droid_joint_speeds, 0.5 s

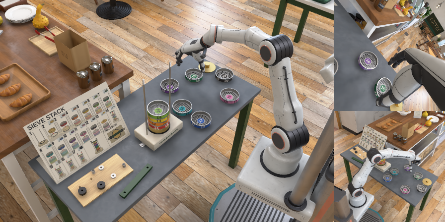R joints 30 26 91 17 34 -63, 688 -306 147, 0 -16 -99, 100 4 0, 121, tips 21 -5 177, 34 137 178, 9 137 178, -14 57 94, -30 55 84. Torso joints 428. Base. Camera 7 1006 1303, 38 -59 -72, -84 -54 0

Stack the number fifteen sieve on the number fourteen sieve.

[0.17, 0.40, -0.31, 0.27, 0.02, -0.43, 0.12, 0.000, 0.000, 0.000, 0.000, 0.000, 0.000, 0.000, 0.000, 0.000, 0.000, 0.000, 0.000, 0.000, 0.000, 0.000, 0.000, 0.000, 0.000, 0.000]
